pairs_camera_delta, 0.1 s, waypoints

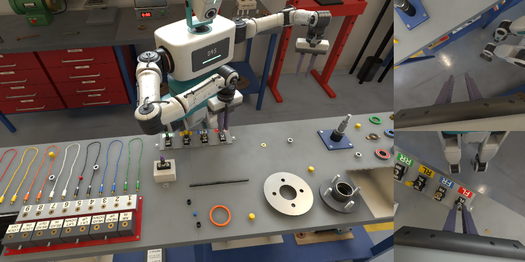R 112 -14 998, 3 68 73, 90 -33 28, 16. L 513 -280 1142, 3 69 73, -97 -16 20, 34. Base. Camera 797, -3 -68 -73

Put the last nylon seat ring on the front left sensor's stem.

R: position x=+1 y=+25 z=+26 rotation rx=-0.1 ry=+0.2 rz=-0.3 grip=-16 | L: position x=+0 y=+0 z=+0 rotation rx=-0.1 ry=+0.0 rz=+0.0 grip=-1 | base forward=+0 left=+0 turn_left=+0.0
